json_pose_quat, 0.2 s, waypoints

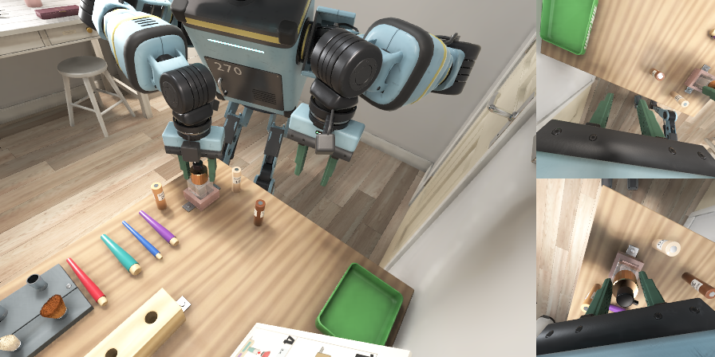R 542 71 82, -1 0 -100, -28 96 1, 46. L 534 311 175, -1 0 -100, -16 -99 0, 42. Base. Camera 915 315 520, -69 -16 -71, -32 94 10
{"right": {"position": [0.542, 0.071, 0.082], "rotation": [0.005, 0.139, -0.990, -0.002], "gripper": 0.046}, "left": {"position": [0.534, 0.311, 0.175], "rotation": [0.001, -0.997, 0.079, 0.003], "gripper": 0.042}, "base": [0.000, 0.000, 0.000]}

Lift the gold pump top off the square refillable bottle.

{"right": {"position": [0.542, 0.071, 0.083], "rotation": [0.005, 0.138, -0.990, -0.003]}, "left": {"position": [0.533, 0.311, 0.176]}}
